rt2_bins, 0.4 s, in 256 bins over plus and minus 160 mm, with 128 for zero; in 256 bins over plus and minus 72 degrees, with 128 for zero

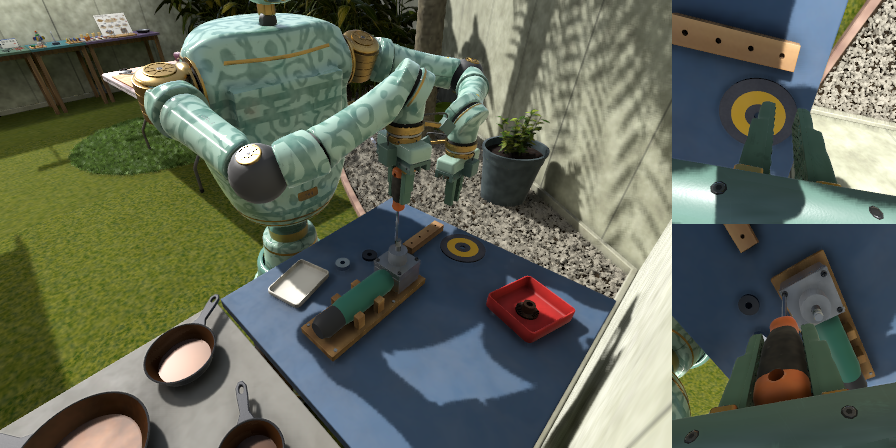R 405 68 214, -1 -1 -100, 99 -17 -1, 29. L 391 274 114, 1 0 -100, -11 99 0, 16. Base. Camera 830 -385 585, -67 46 -58, 60 80 -5

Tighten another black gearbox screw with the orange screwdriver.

0 128 127 126 128 128 130 255 128 128 128 128 128 128 217 128 128 128
